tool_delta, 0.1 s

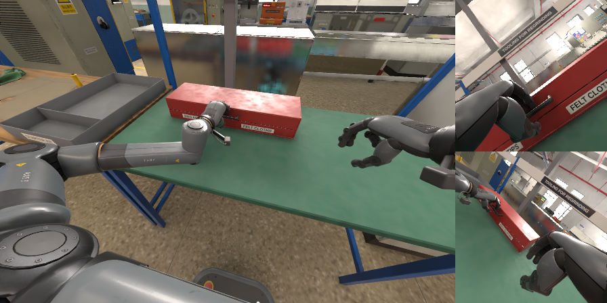R 291 254 246, -3 95 31, -12 -31 94, 34, tips 17 22 123, 26 72 124, 6 72 124, -13 40 67. L -15 347 529, 21 73 65, -21 68 -70, 27, tips 17 -25 123, 26 -69 125, 6 -69 124, -13 -40 66. Base. Head 14 46. Camera 423, 0 72 70, 100 0 0

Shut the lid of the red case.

R500500500500500500499t500500500i500500500m500500500r500500499 L500496490500500500500t500501500i500500500m500500500r500500500 B500500500
